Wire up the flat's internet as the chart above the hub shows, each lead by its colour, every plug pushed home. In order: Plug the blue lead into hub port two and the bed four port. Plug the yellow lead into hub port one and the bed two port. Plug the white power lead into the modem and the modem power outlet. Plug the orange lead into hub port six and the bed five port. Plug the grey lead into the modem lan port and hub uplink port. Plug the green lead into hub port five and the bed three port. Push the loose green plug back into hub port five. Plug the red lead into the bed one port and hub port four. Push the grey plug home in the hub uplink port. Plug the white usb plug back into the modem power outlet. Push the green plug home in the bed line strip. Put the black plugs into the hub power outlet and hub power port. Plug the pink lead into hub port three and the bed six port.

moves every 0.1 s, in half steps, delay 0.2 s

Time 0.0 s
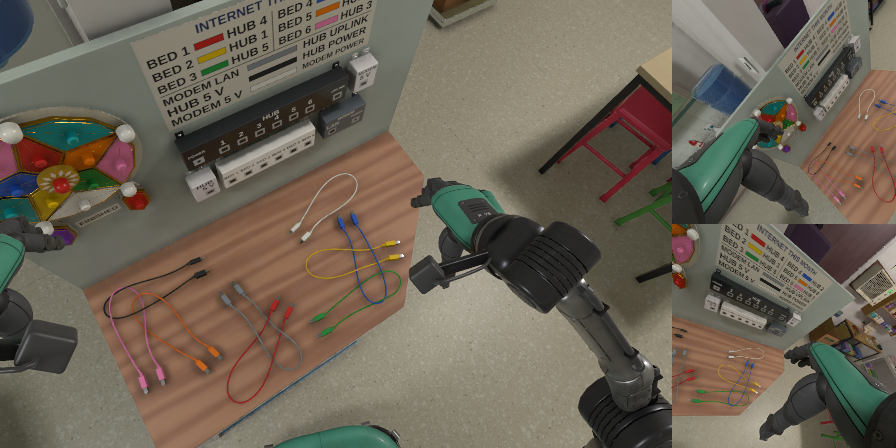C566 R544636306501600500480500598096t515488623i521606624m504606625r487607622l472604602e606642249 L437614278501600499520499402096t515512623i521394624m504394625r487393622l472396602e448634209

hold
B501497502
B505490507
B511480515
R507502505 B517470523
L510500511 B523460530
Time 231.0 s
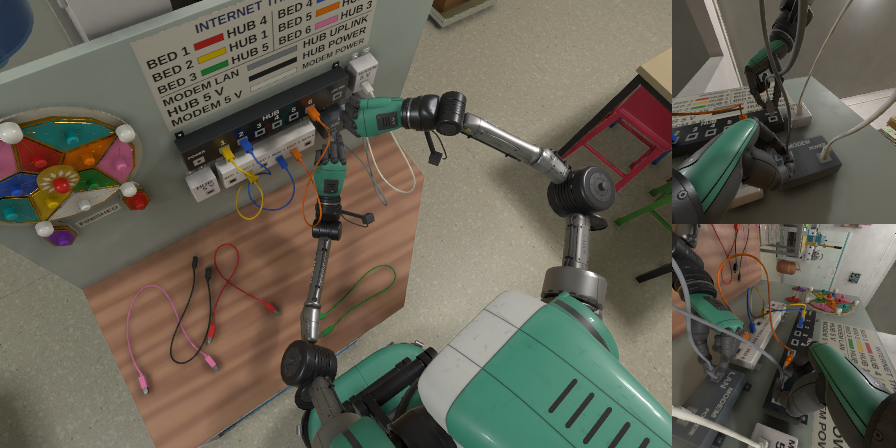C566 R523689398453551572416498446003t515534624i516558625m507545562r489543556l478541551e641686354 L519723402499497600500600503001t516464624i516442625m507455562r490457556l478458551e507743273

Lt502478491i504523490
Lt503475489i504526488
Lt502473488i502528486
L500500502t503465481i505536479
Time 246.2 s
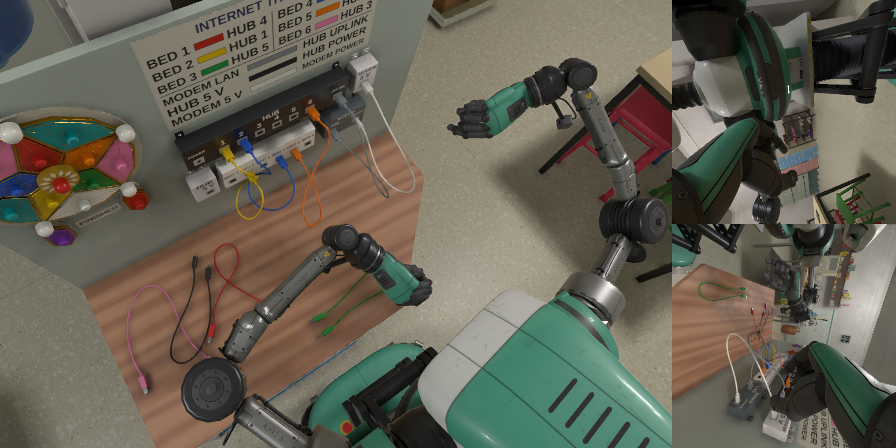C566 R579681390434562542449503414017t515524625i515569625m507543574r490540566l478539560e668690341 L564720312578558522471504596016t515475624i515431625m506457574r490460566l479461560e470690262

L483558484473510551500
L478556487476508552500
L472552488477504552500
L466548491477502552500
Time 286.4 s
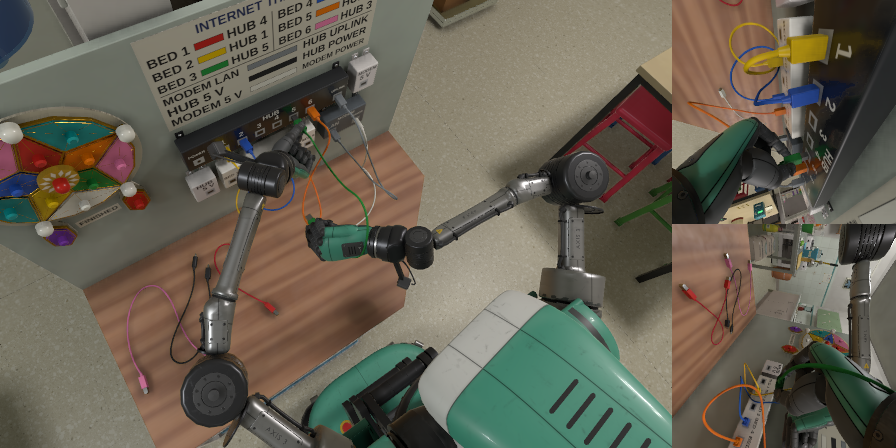C566 R507704338452550572415495447002t514535624i517559625m507545563r490543556l478542551e626671352 L497690385540505592503400504001t516464625i517442626m507455562r490457556l478458551e470680261

Lt503482493i502519492
L499500504
hold
Lt503478492i504521491
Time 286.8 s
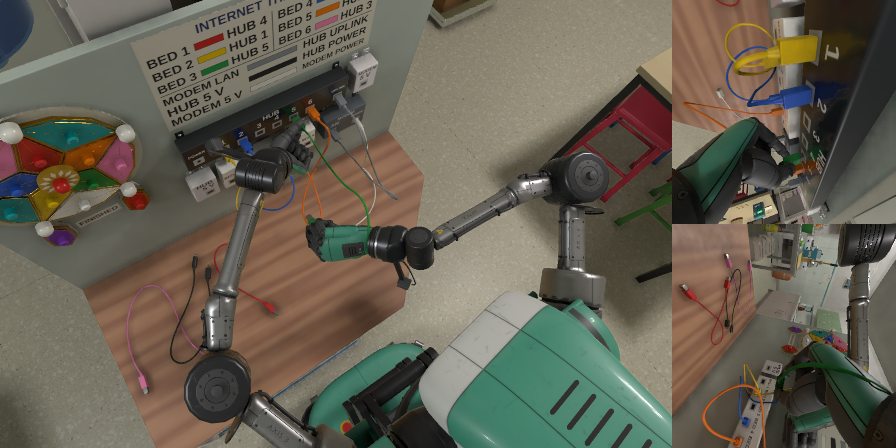C566 R507704338452550572415495447002t514535624i517559625m507545563r490543556l478542551e626671352 L496690386540505592503400504001t516464625i516442626m507455562r490457556l478458551e471680262

Lt504475490i505524489
Lt504473488i505526487
L496500503t506464481i508535479m500500501
L495500507t507458475i510540473
L493500509t507458475i510541473
L490500512
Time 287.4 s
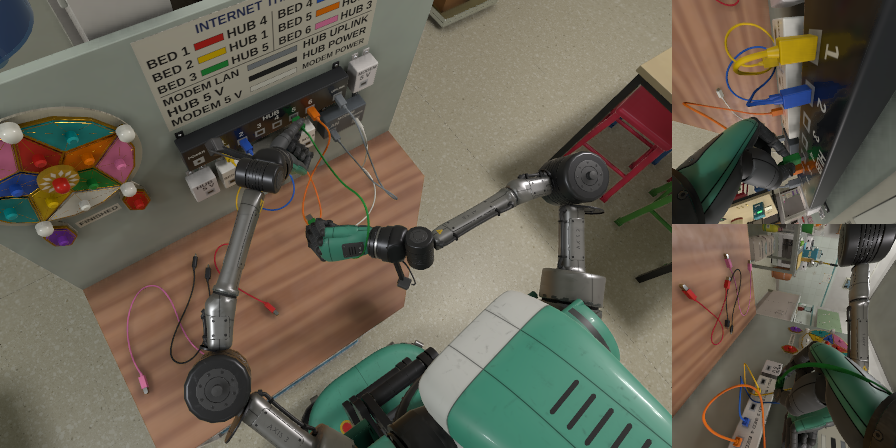C566 R507704337452550572415495447002t514535624i517559625m507545563r490543556l478542551e626671352 L496690386540505592503400504000t516464624i516443625m507455563r490457556l478458551e471680262

L488500514t507460476i510542472
L488500514
L490500514t507461477i510544471m500500499
L488500514
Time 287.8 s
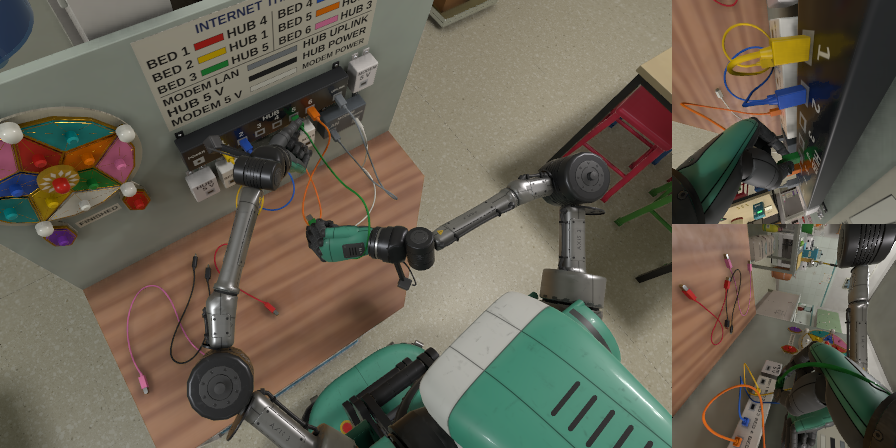C566 R508704337452550572415495447002t514535624i517559625m507545563r490543556l478542551e626671352 L495689387540505592503400504000t516461623i516441626m507455563r490457556l478458551e472680263

L486500516
Lt508463478
Lt506462476i510545472
hold
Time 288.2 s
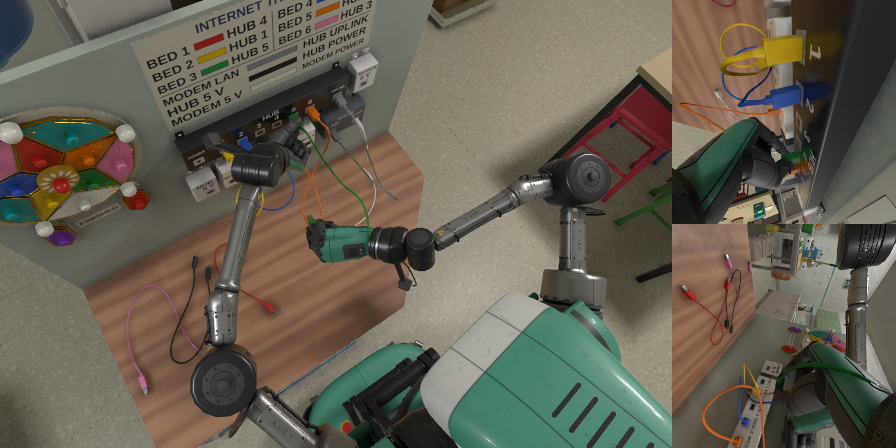C566 R508703337452550572415495447002t514535624i517559625m507545563r490543556l478542551e626671352 L495689388540505591503400505000t515460623i515439626m507455562r490457556l478458551e473680264

L486502514502498500500
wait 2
L493504507
L496504503t505471485i507537482
L496504503t501489496i502513496
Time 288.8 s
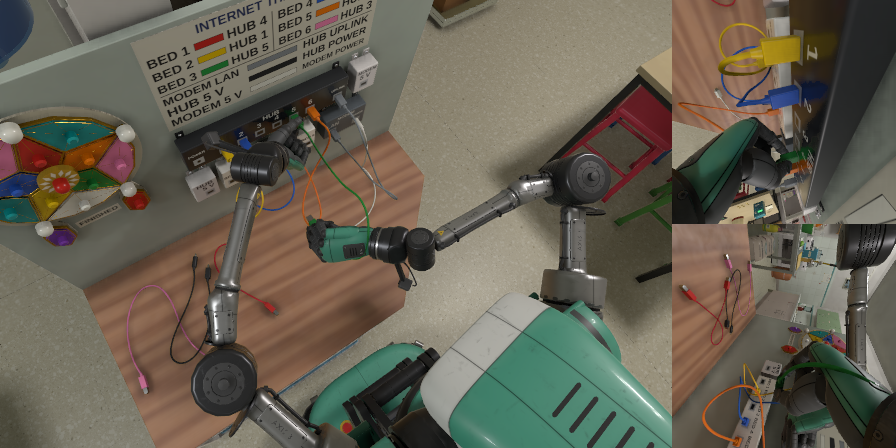C566 R508704337452550572415495447002t514535624i517559625m507545563r490543556l478542551e626671352 L495689388540505591503400504000t514459622i515439626m507455562r490457556l478458551e473680264

Lt499500500i500499500
Lt500500499i500498500
Lt500501499i500498500
Lt501501499i500498499
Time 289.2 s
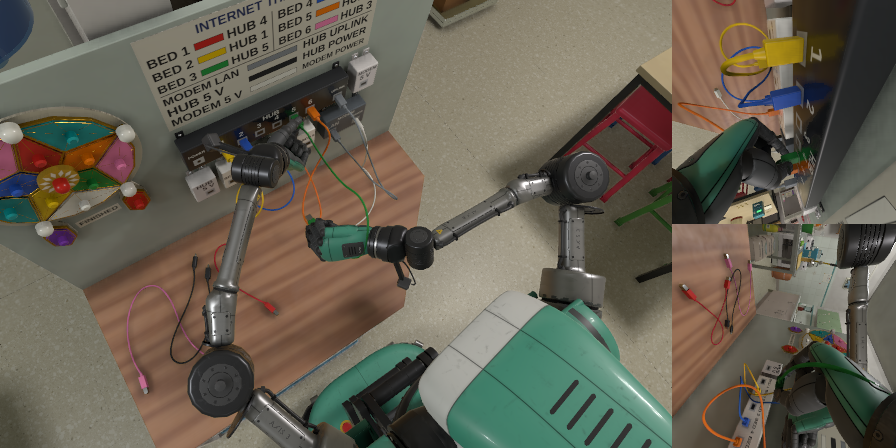C566 R507704338452550572415495447002t514535624i517559625m507545563r490543556l478542551e626671353 L494689388540505592503400504001t513462623i515437626m507455562r490457556l478458551e472680264

Lt501506500i499495499m500500502r500501501l500501501
L500500498t502508501i500497500r500501502
L499498496t502508501i500499500m500501507r500502506l501502505
L498498486t501504501i500502500m500503506r500501504l501501504
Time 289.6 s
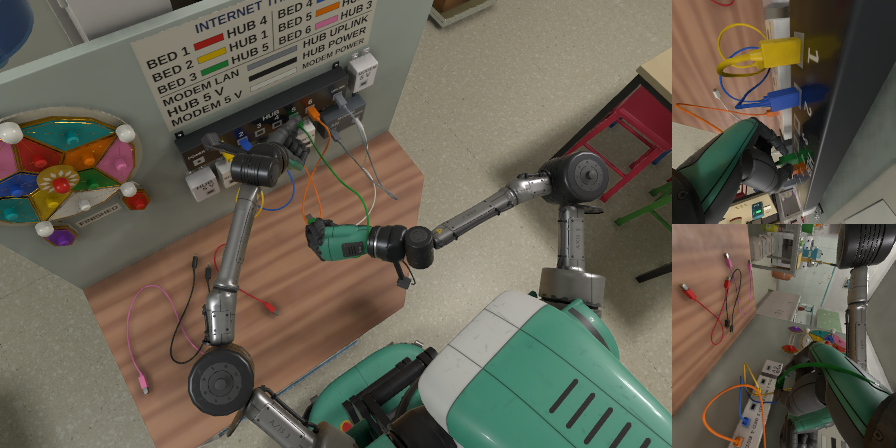C566 R507704338452550572415495447002t514535624i517559625m507545563r490543556l478542551e626671353 L494689388540505592503400504008t514467623i515433625m507455564r490458556l478459551e472680264

L494498473m499501507r500503504l501501506
L489498455t500500501m499499504r500501505l500501504
L487496443m500499504l500501504
L486496433m500500502r500499503l500500502
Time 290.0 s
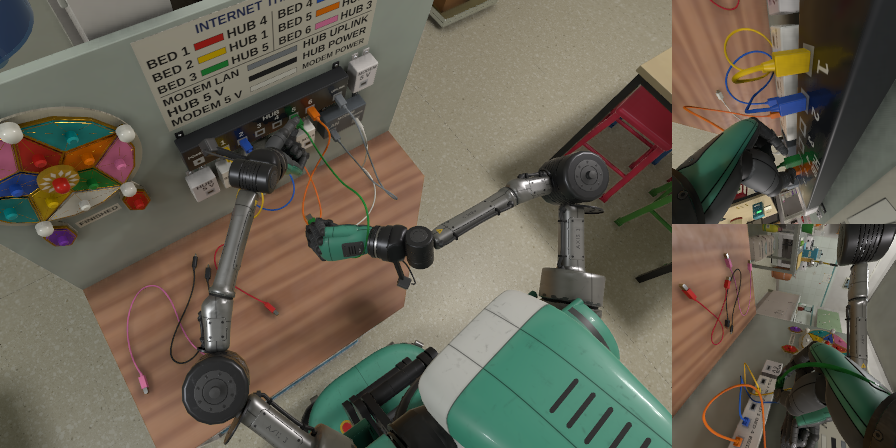C566 R507704338452550572415495447002t514535624i517559625m507545563r490543556l478542551e626671352 L493689383539505592503400504011t515471624i515434625m506457571r490460562l479461558e469680258

L483496426m500500502
L482496422r500500501
R501502504 L482496420e476500425
R496512527497502505500 L484496421497500496500
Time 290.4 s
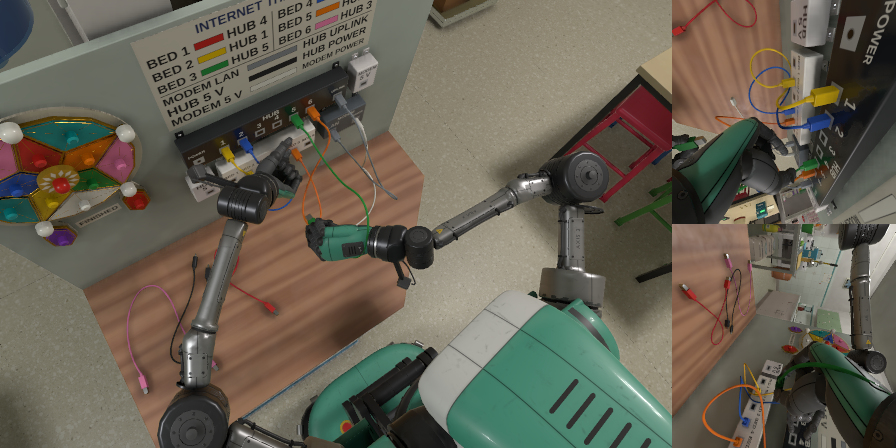C566 R507704338452550572415495447002t514535624i517559625m507545563r490543556l478542551e626671352 L489689368539504592503400504011t515471625i515435625m506456574r490460565l478461560e462681244

R494524552493504509500 L485498425497500492500t500503500i500498500
R490534568493504509500 L483500428493500483500t500505500i500496500
R485536573495502509500 L477502427492498475500
R480536572497500507500 L471502426490498471500
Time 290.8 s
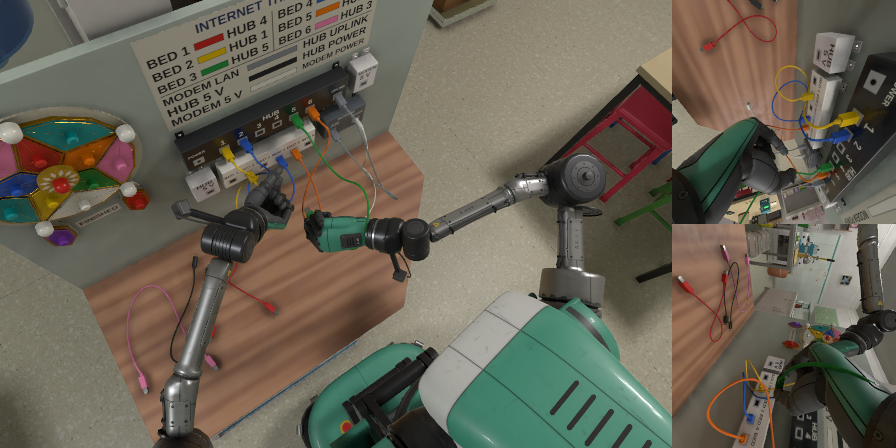C566 R506708346451550571415489449002t514535624i517559625m507545563r490543556l478542551e629677354 L486688352539504592497400506014t514473625i515433625m506456574r490460566l478461560e459683229

R478536566 L467502426490498471500
R473534565e484518504 L465504428490498471500
R467534562e476510504 L461506429489498469500
R460526555504498497500 L457506432489498469500
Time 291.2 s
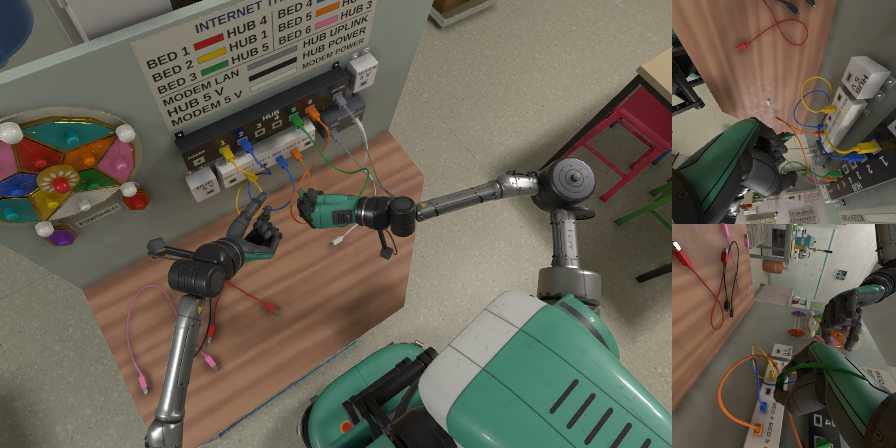C566 R501716361450550571415486449002t514535624i517559625m507545563r490543556l478542551e628683356 L479689336537503593477404512018t514476625i515431625m506456574r490460566l478461560e458687215

R456518543505498493500 L452506436489498469500
R452510531507498493500 L448508437489498469500
R451508526505498493500 L446510437489496469500
R454504515503498493500 L444510440490496471500
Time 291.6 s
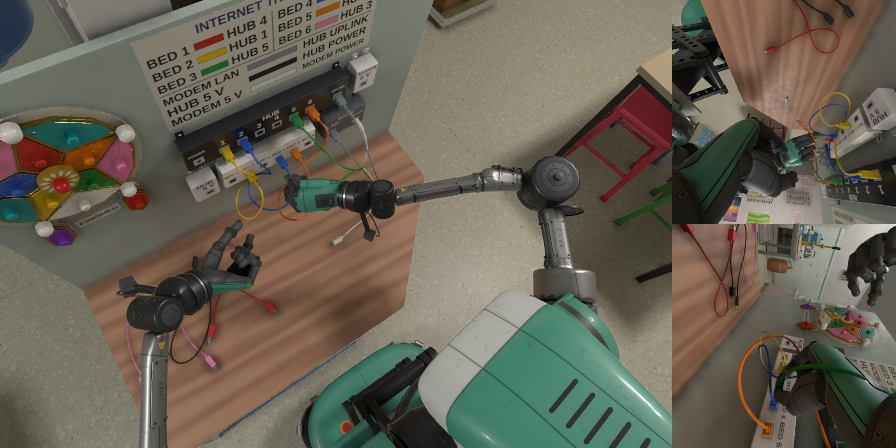C566 R492721371451550572415491448002t514535624i517559625m507545563r490543556l478542551e619682355 L470691322536502593456412519018t514476625i515431625m506456574r490460566l478461560e460691205

R458500506503500495500 L445510444490498471500
R474498502 L452508453492498475500
L462508465495498481500
L479504483
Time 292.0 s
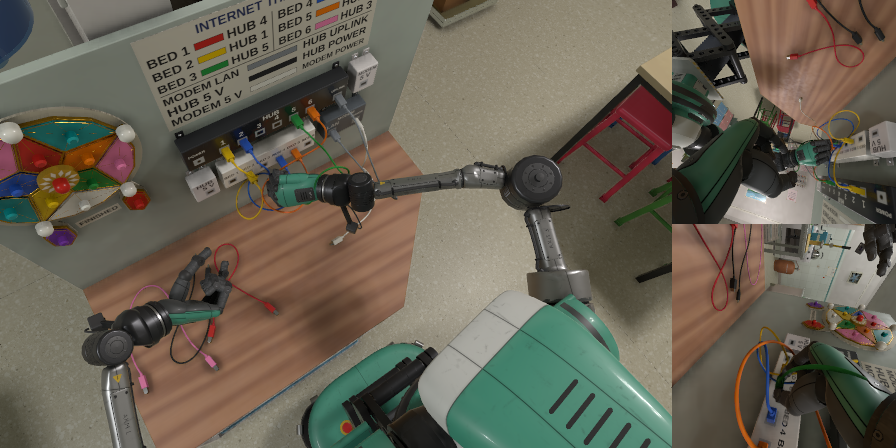C566 R484722373452550573415495447002t514535624i517559625m507545563r490543556l478542551e609680354 L458693310534501594438425523018t514476625i515431625m506456574r490460566l478461560e462693198

hold
L500498500498500500500
hold
hold
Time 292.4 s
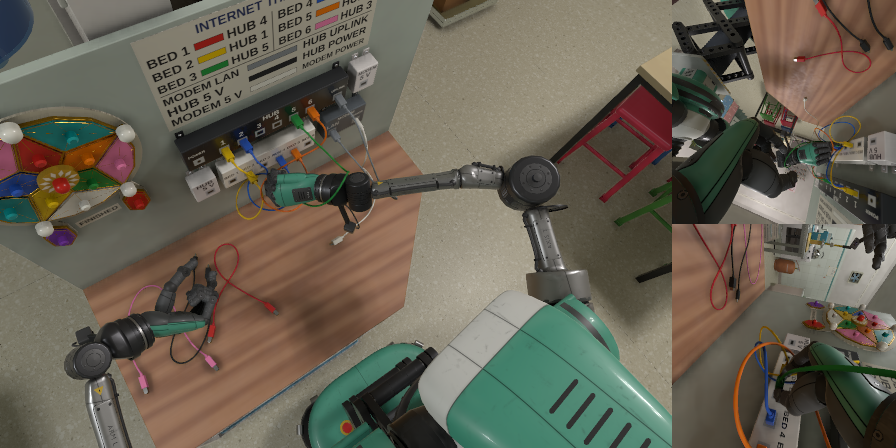C566 R484721373452550573415495447002t514535624i517559625m507545563r490543556l478542551e609680354 L456693308533501594435428524018t514476625i515431625m506456574r490460566l478461560e462693198

hold
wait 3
R502500502
hold
hold
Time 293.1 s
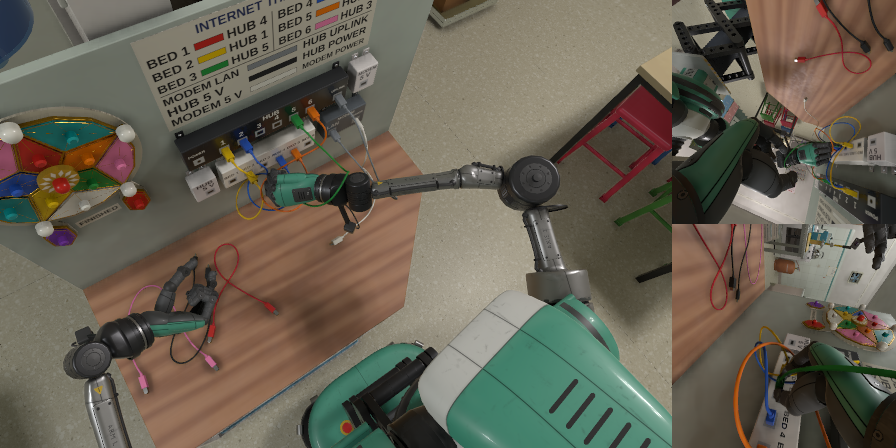C566 R484721373452550573415495447002t514535624i517559625m507545563r490543556l478542551e609680354 L456693308533501594435428524018t514476625i515431625m506456574r490460566l478461560e462693198

hold
R495500505497496507500
R492500511496494511500
R494500511497496509500
hold
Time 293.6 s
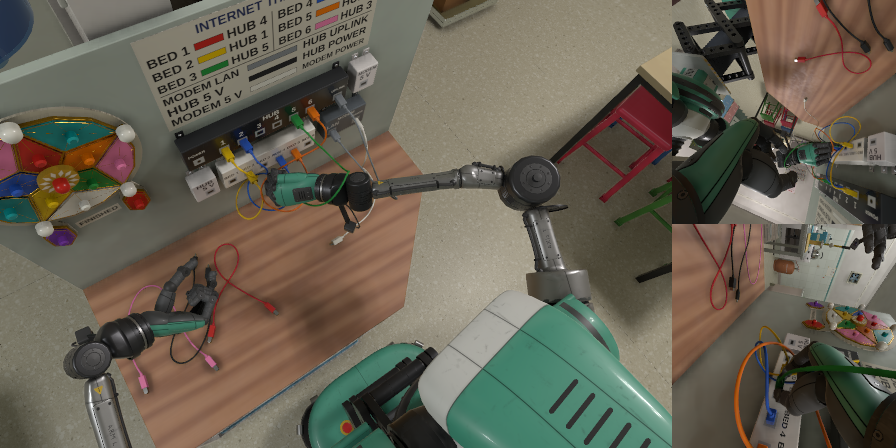C566 R483722374450549571416492446002t514535624i517559625m507545563r490543556l478542551e610682354 L456693308533501594435428524018t514476625i515431625m506456574r490460566l478461560e462693198

hold
hold
R500500500
hold
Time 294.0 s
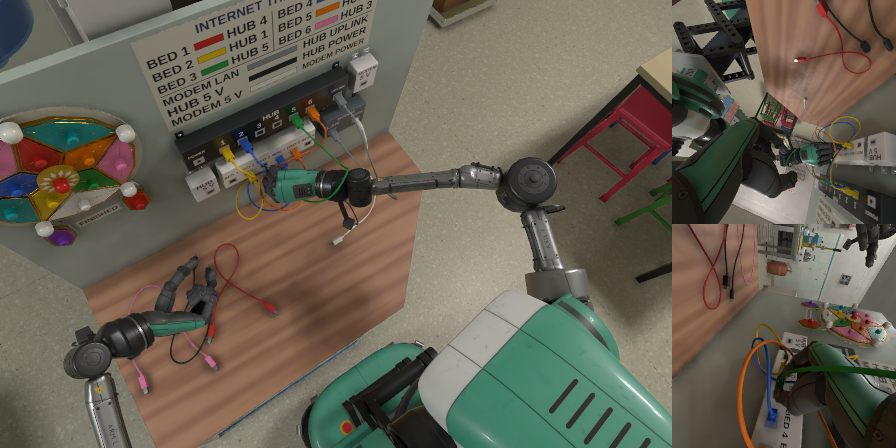C566 R482721375448548570417490445002t514535624i517559625m507545563r490543556l478542551e610683354 L456693308533501594435428524018t514476625i515431625m506456574r490460566l478461560e462693198

R500500502500502498500
R498500502499504496500
R495498505
R493498507 L500500500
R493500509
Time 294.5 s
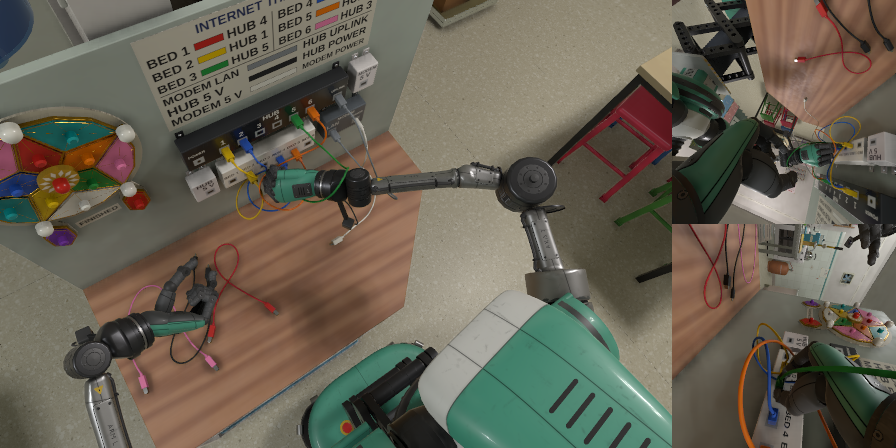C566 R482722376450549571416491447002t514535624i517559625m507545563r490543556l478542551e609682354 L456693308533501594435428524018t514476625i515431625m506456574r490460566l478461560e462693198

R496500511
R494498511
hold
R497500505
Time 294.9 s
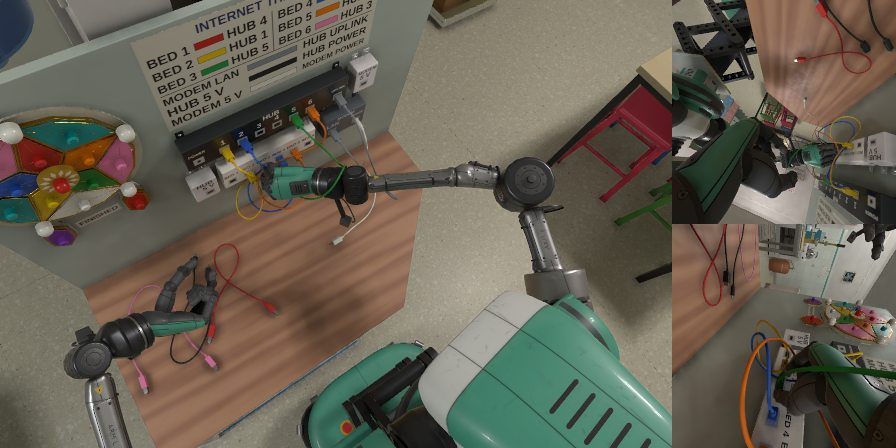C566 R481722377450549571416491447002t514535624i517559625m507545563r490543556l478542551e607681354 L456693308533501594435428524018t514476625i515431625m506456574r490460566l478461560e462693198

hold
hold
R497500509
R494502513t506539479i507462478
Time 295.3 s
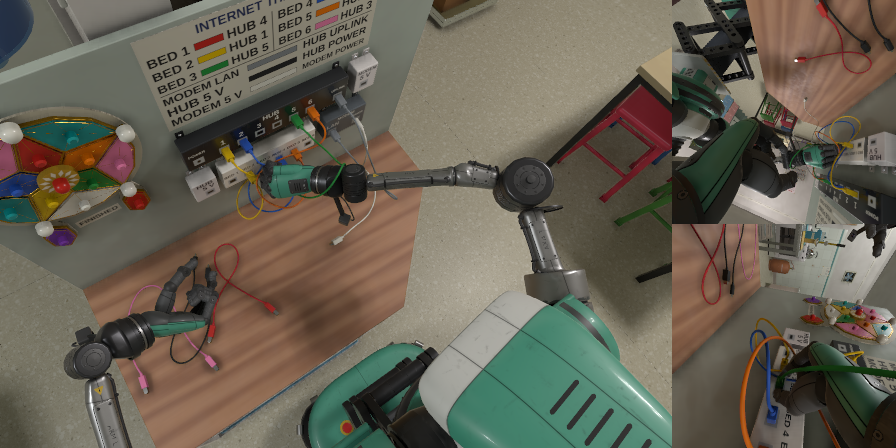C566 R481722378450549571416491447002t515535624i517559625m507545563r490543556l478542551e607681353 L456693308533501594435428524018t514476625i515431625m506456574r490460566l478461560e462693198

R492502515t507542476i508460475
R492502515i508460474
R492500517
R491500522
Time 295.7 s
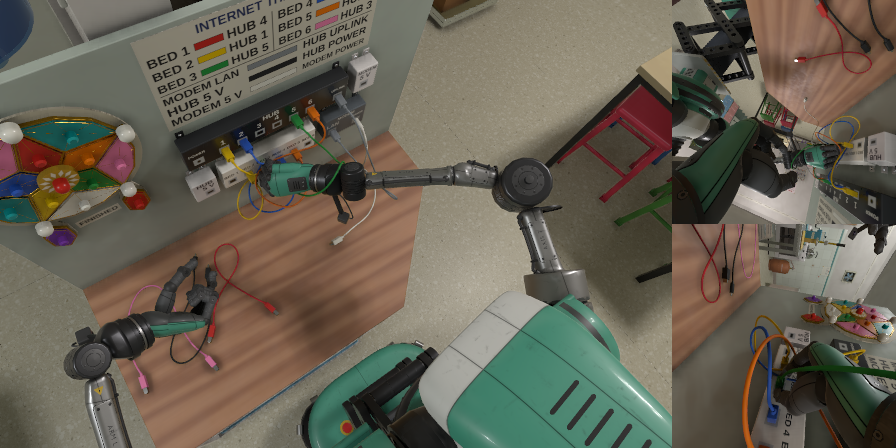C566 R480722379450550571416491447001t515535624i516559625m507545563r490543556l478542551e606680353 L456693308533501594435428524018t514476625i515431625m506456574r490460566l478461560e462693198

hold
hold
hold
R496502515
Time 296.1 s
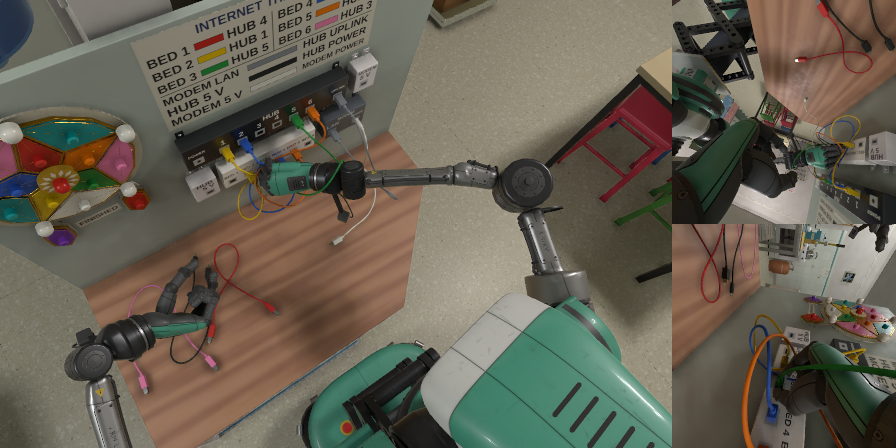C566 R480722379449550570416491446001t516535624i517559625m507545563r490543556l478542551e605680353 L456693308533501594435428524018t514476625i515431625m506456574r490460566l478461560e462693198

R499502508t505541477i508460475
R499502508t504531485i506468483m500500502r500499502l500499501
Rt501511496i501488496m500500504r500499504l501499503
Rt500495500i499504500m500498508r500496507l501497506
Rt500493501i499506501m499499509r500498508l501498507
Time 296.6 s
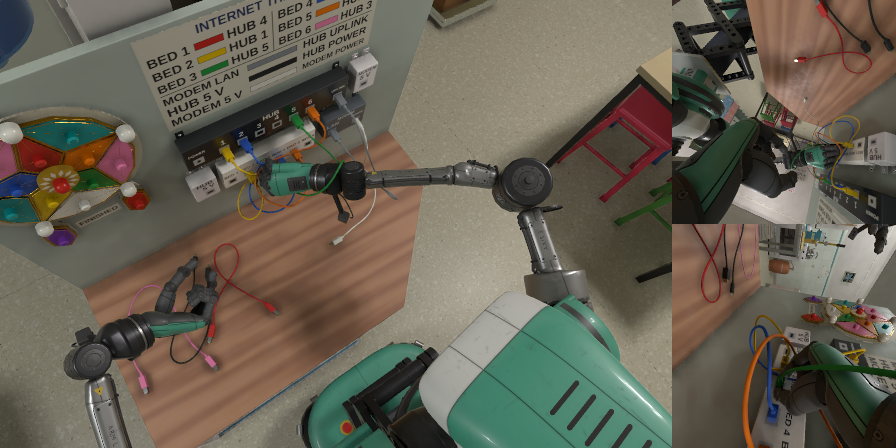C566 R480722379449550571416491446002t515535624i516559625m507545564r490543557l478541551e606680353 L456693308533501594435428524018t514476625i515431625m506456574r490460566l478461560e462693198

Rt500493501i499506500r500499507
Rt499493501m499501504r499501505
Rt500493501m500501503r499500503l500500501
R503502504t499492501m500500502
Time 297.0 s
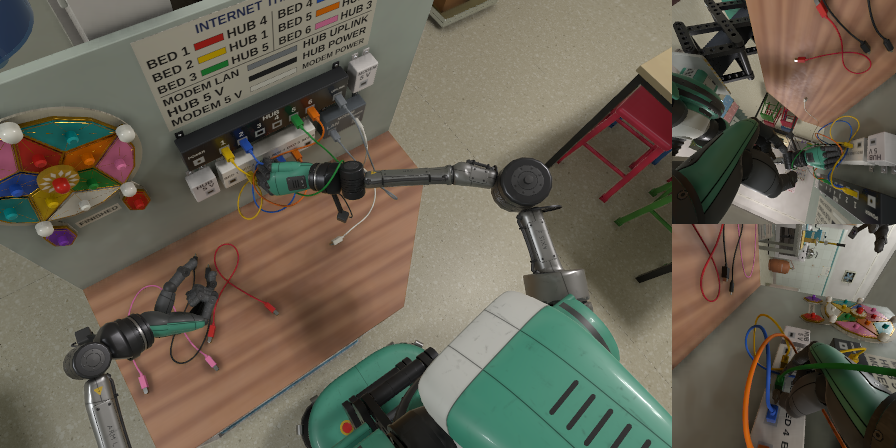C566 R480722379450549571416491447006t515532624i515564625m506543573r490540566l479539559e606680353 L456693308533501594435428524018t514476625i515431625m506456574r490460566l478461560e462693198

R509498495i499502501m500500501r500500501
R518492483t499491501
R528484470m500500499r501500500
R534476458t500494501i500499500r500500499e533486503
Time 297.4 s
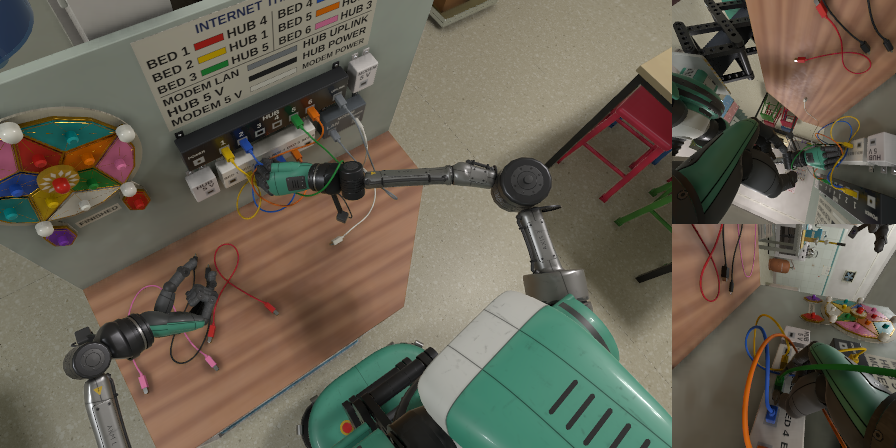C566 R480721378450549571416491447010t514530624i515566625m506543575r490540568l478539559e607680354 L455693308533501594435428524018t514476625i515431625m506456574r490460566l478461560e462693198

R537470448t500499500r500500499
R540468441t500504500i500498500r500500499
R543470439t501505500r500500499
R543468439
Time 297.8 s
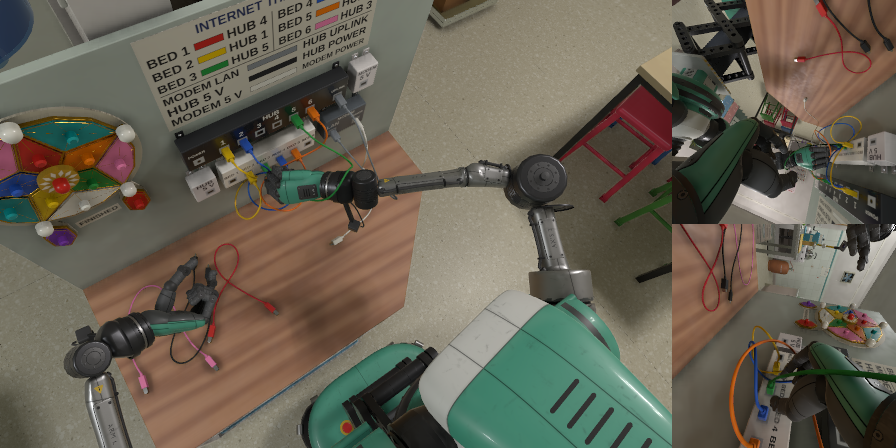C566 R487716369450549571416491447016t514523625i515566626m506543574r490540567l478539559e615678354 L456693308533501594435428524018t514476625i515431625m506456574r490460566l478461560e462693198

R547480436t500502500
R551494436
R551506438e530498499
R547512436e528504500
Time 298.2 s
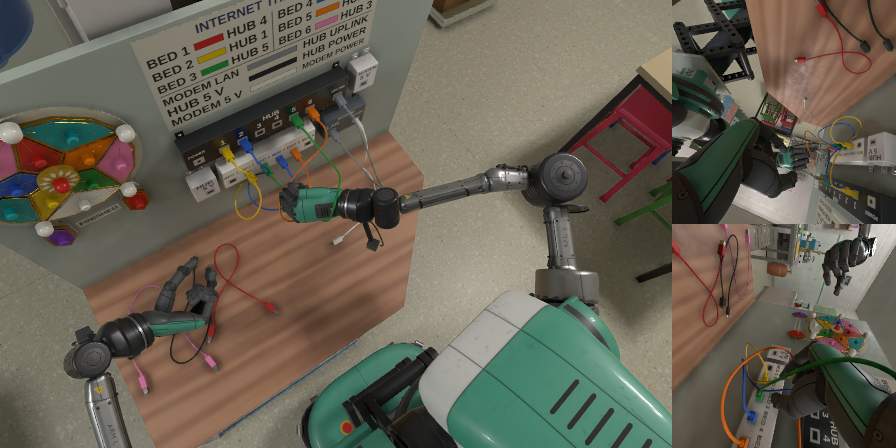C566 R497711356450549571416491447011t515528625i515565626m506543574r490540566l478539559e624677354 L456693308533501594435428524018t514476625i515431625m506456574r490460566l478461560e462693198

R546508432e522508501
R539506450
R522504468
hold
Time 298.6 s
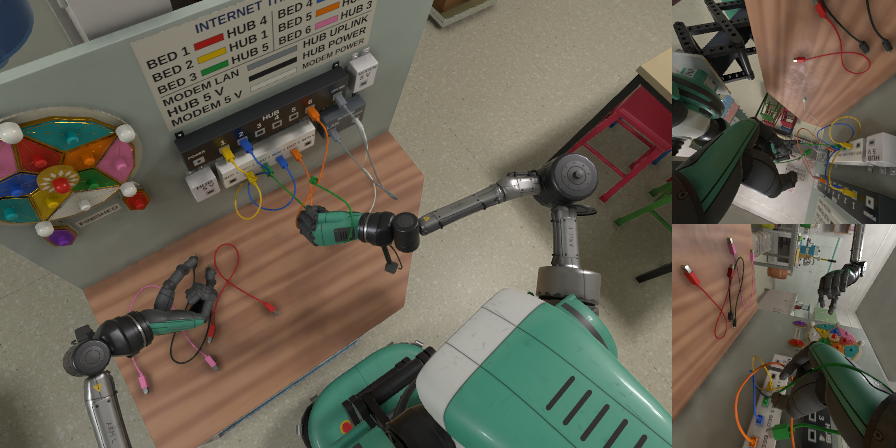C566 R506714346450549571416490447011t515528625i515564626m506543574r490540566l478539559e629679355 L455693308533501594435428524018t514476625i515431625m506456574r490460566l478461560e462693198

hold
R504496489
hold
hold
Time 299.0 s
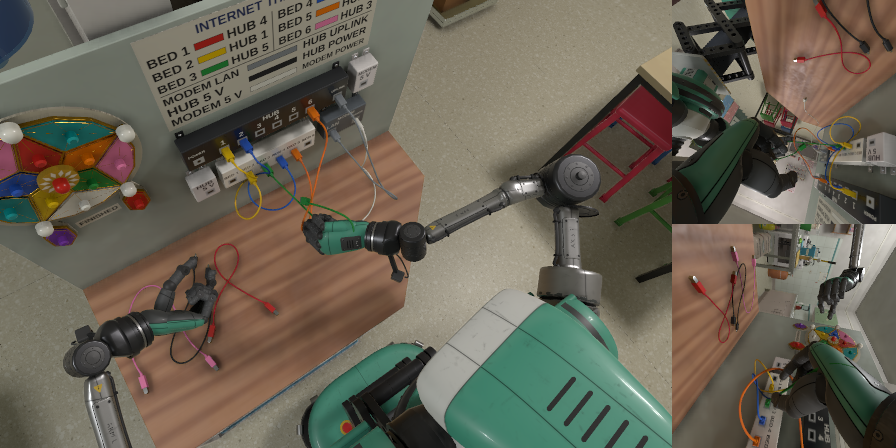C566 R507715344450550571416491447011t515528625i515564626m506543574r490540566l478539559e629679355 L455694309533501594435428524018t514476625i515431625m506456574r490460566l478461560e462693198

R501490494
R497482496
R492472499
R488466502
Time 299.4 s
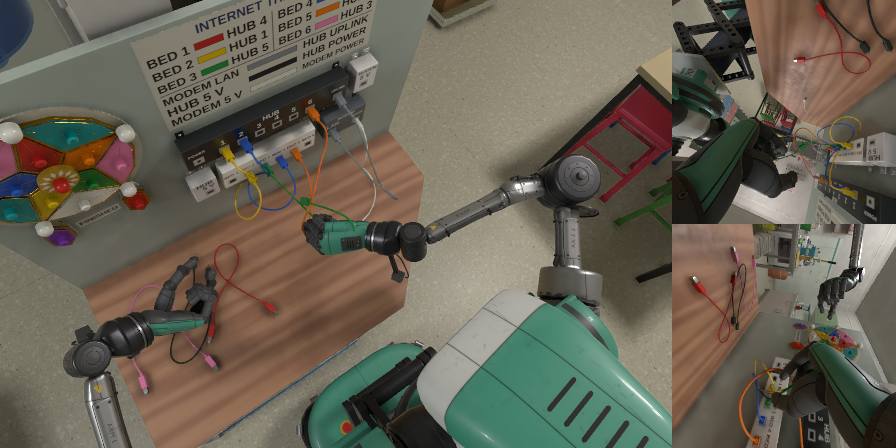C566 R507714344450550571416491447011t515528625i515564626m506543574r490540566l478539559e629678354 L455694309533502594435428524018t514476625i515431625m506456574r490460566l478461560e462693198

R486460504
R485458506
R483458509
R483458509
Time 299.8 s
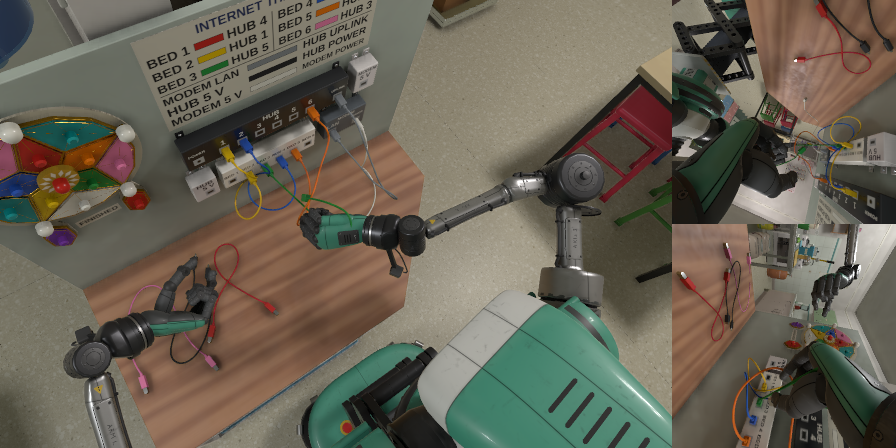C566 R504707345450549571416491447011t515528625i515564626m506543574r490540566l478539559e627674353 L456693308533501594435428524018t514476625i515431625m506456574r490460566l478461560e462693198

R483460509e488470490
R485464508
R487472508
R491478505
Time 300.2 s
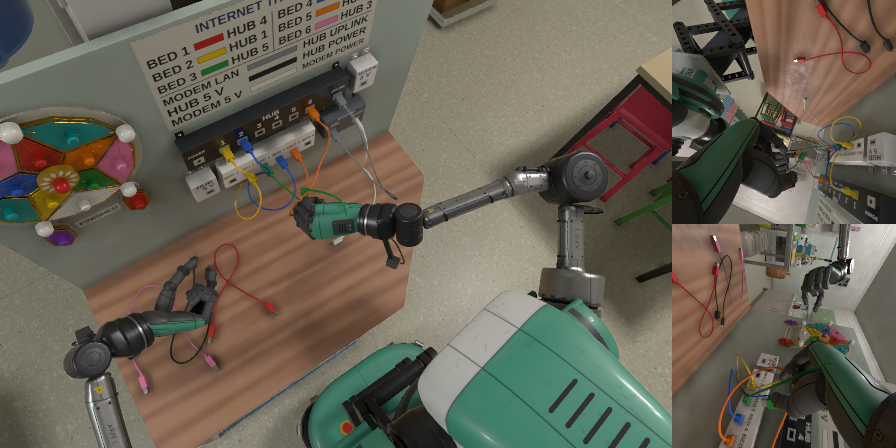C566 R501699348450549571416491447011t515528625i515564626m506543574r490540566l478539559e625669352 L456693308533501594435428524018t514476625i515431625m506456574r490460566l478461560e462693198

R494486503
R498492500
hold
hold
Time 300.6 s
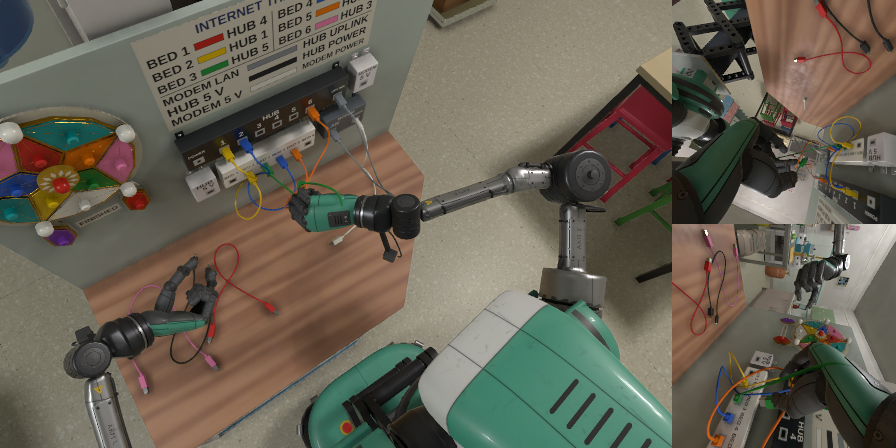C566 R499696349450549571416491447011t515528625i515564626m506543574r490540566l478539559e624667351 L456693308533501594435428524018t514476625i515431625m506456574r490460566l478461560e462693198

hold
hold
hold
R500494500508500497500
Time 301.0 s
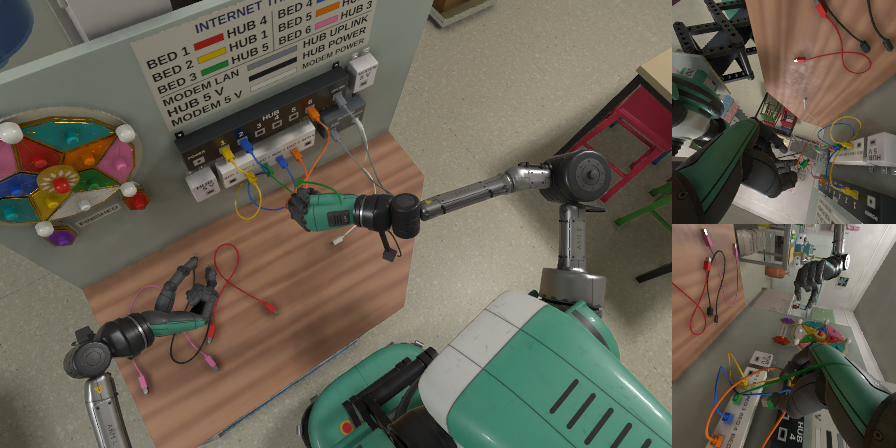C566 R499696349450549571416491447011t515528625i515564626m506543574r490540566l478539559e624667351 L456693308533501594435428524018t514476625i515431625m506456574r490460566l478461560e462693198

R500490502515498494500
R501486504523498492500
R499484506527498492500
R499482504529496492500
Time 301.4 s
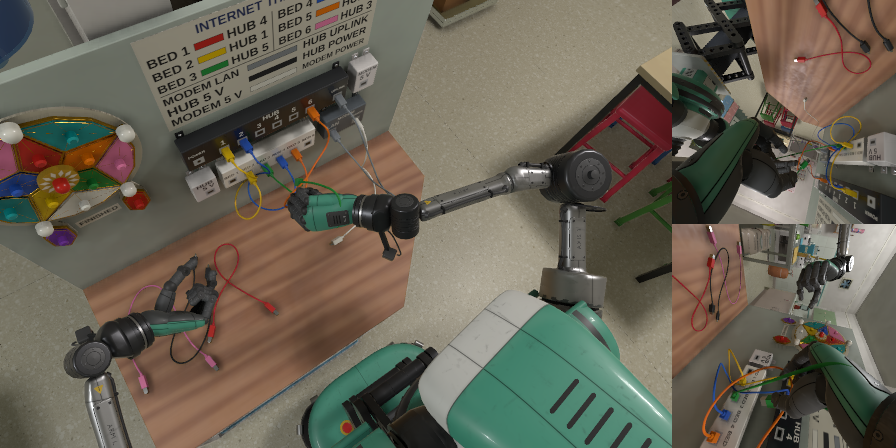C566 R499695350450545574416497446011t515528625i515564626m506543574r490540566l478539559e624665350 L456693308533501594435428524018t514476625i515431625m506456574r490460566l478461560e462693198

R499484504529496490500
R499482504529496490500
R496482503529496490500
R496482501531498491500
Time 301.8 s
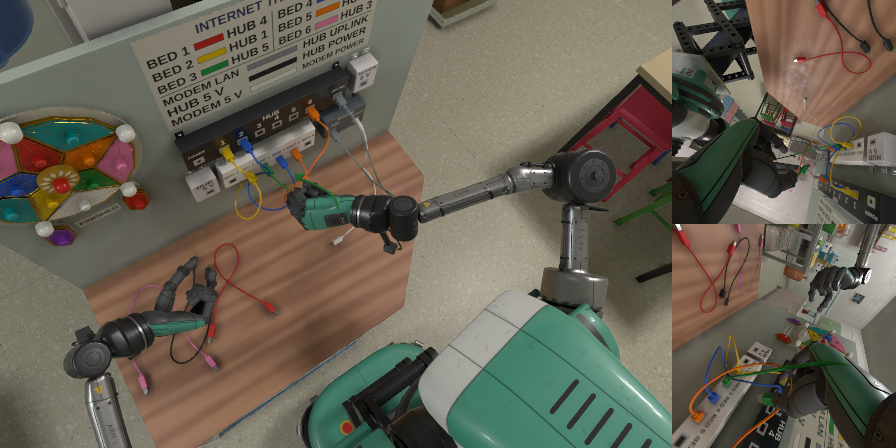C566 R498691351451532581418514445011t515528625i515564626m506543574r490540566l478539559e622661348 L456693308533501594435428524018t514476625i515431625m506456574r490460566l478461560e462693198

R498482500531498491500e489474483
R498482500531496489500e491472481
R496482501529496490500
R496482499529496492500
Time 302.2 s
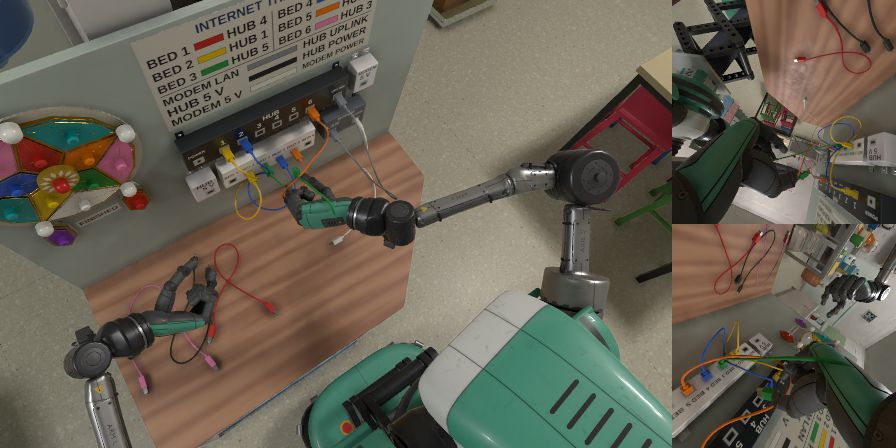C566 R498687352451517585421532448011t515528625i515564626m506543574r490540566l478539559e620656345 L456693308533501594435428524018t514476625i515431625m506456574r490460566l478461560e462693198

R495482497529496492500
R495482497531496489500
R495484497531496489500
R495484495529498492500i500500499
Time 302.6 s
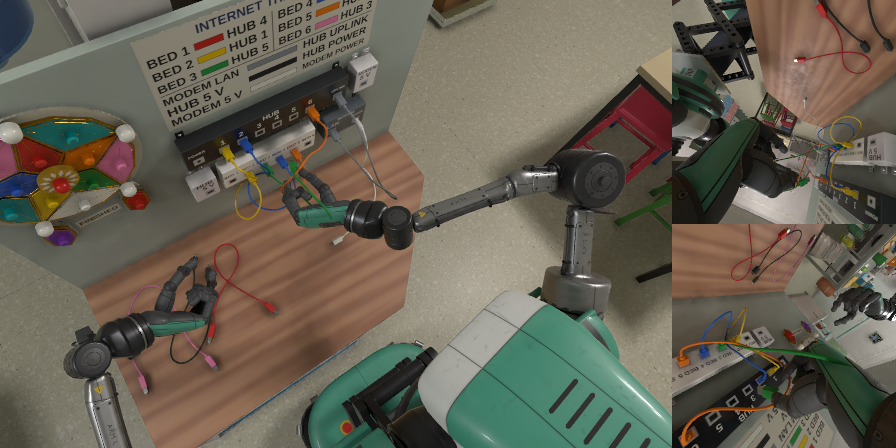C566 R496683352449502586425548454010t515528625i515564626m506543574r490540566l478539559e618652342 L456693308533501594435428524018t514476625i515431625m506456574r490460566l478461560e462693198

R495486493529498492500
R495486495527496492500
R495488495523496492500t500500499i500501500
R495490495519498493500e492484485
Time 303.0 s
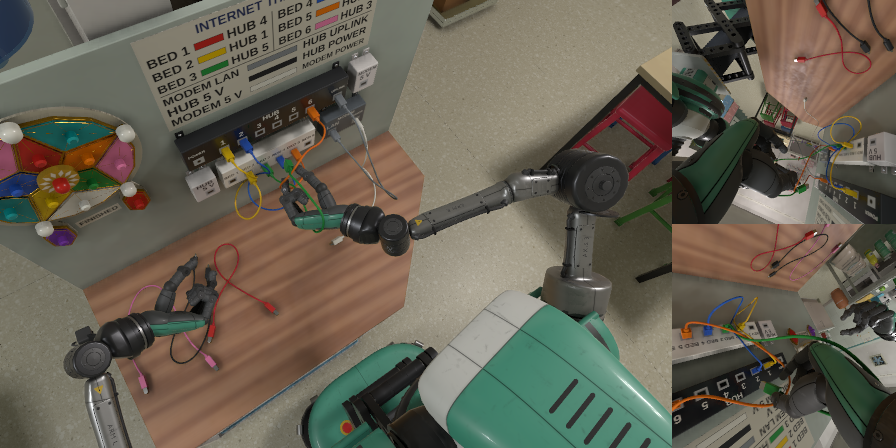C566 R495679351446487583430562465010t515528625i515564625m506543574r490540566l478539559e615649339 L456693308533501594435428524018t514476625i515431625m506456574r490460566l478461560e462693198

R497492494516498496500e494486485
Rt499500500i499501501e497492492
R500498498504500499500t499504499i500497499
Rt500512497i501489497m500500497r500500497l501501498
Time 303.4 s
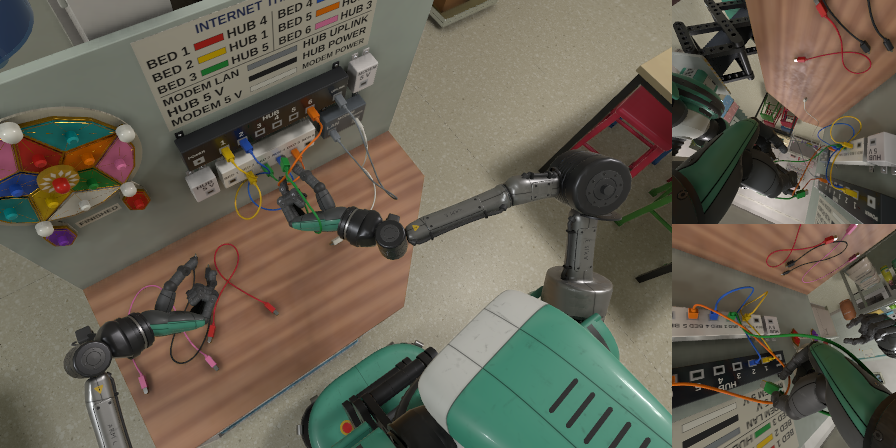C566 R494677350444479580433569472010t516529624i515564625m506543574r490540566l478539559e614646337 L456693308533501594435428524018t514476625i515431625m506456574r490460566l478461560e462693198

Rt500516496i502484495
Rt500510497i501490497m500500497r500500497l501501497
Rt500502500i500498500m500500497r500500497
Rt500498501i500503501m500500497r500500497l500500498
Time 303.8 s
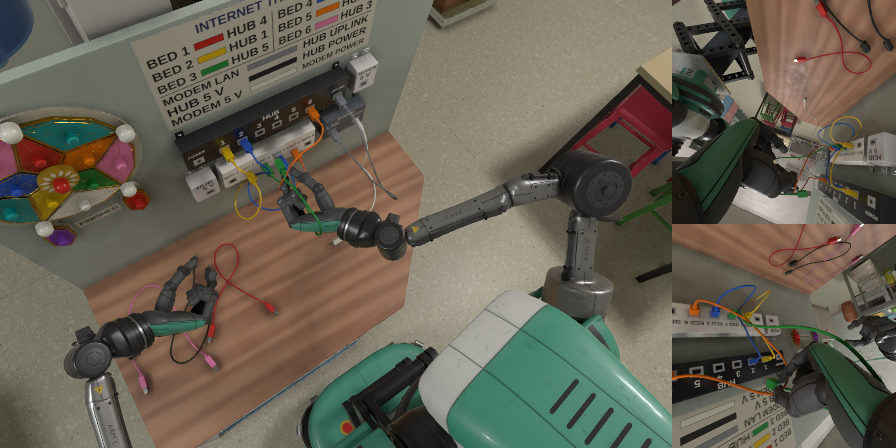C566 R494677350444478580433569472000t516541621i517553622m506543571r490540564l479540557e614646337 L456693308533501594435428524018t514476625i515431625m506456574r490460566l478461560e462693198

Rt499497502i499504502m500500497r500500497l500500498
Rt499489503i498513503m500499504r500500502l500499504
Ri497514503m500499504r500499503
Ri498512502
